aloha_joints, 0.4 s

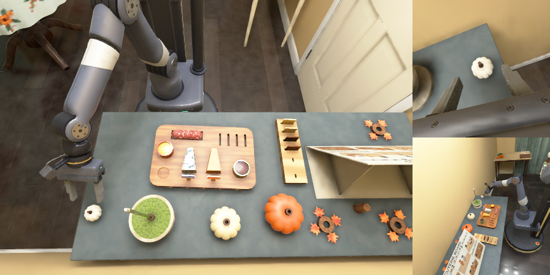R joints 21 27 82 21 32 -31, 622 -174 83, 66 -6 -75, -8 -100 0, 68. Torso joints 256. Base. Camera 724 166 734, -41 3 -91, 1 100 2
[0.373, 0.467, 1.438, 0.365, 0.560, -0.538, 0.62, 0.256, 0.000, 0.000, 0.000]

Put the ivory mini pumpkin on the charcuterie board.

[0.357, 0.535, 1.400, 0.357, 0.532, -0.526, 0.62, 0.256, 0.000, 0.000, 0.000]
